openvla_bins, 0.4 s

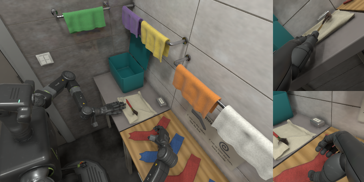R 93 245 904, -49 16 85, 60 -65 47, 47, tips 15 16 124, 21 78 125, 4 78 125, -13 78 121, -28 80 109. L -153 175 1136, 42 46 79, -79 61 7, 28, tips 55 -104 74, 26 -141 101, 5 -153 101, -18 -144 98, -39 -121 88. Base. Camera 1755, 0 -69 -73

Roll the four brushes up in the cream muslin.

128 128 128 128 128 128 125 128 128 128 128 128 128 128 128 128 128 128 128 128 128 128 131 132 128 115 131 125 75 128 128 128 128 128 128 128 128 128 128 128 128 128 128 128 128 128 128
